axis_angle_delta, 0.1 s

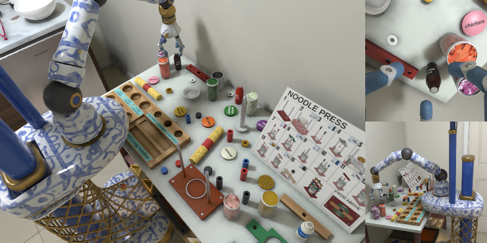R 599 158 157, 1 0 -100, -5 100 0, 64, tips 0 -40 147, 35 20 147, -35 20 147. Base. Camera 31 -720 878, 34 54 -77, 77 -63 -10

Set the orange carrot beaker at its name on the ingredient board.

position: -2.0 1.8 -0.7; rotation: -0.11 0.06 0.99 2.3; gripper: 6.5; thumb: 0.0 -0.1 0.0; index: 0.0 0.0 0.0; middle: 0.0 0.0 0.0
base: 0.0 0.0 0.0
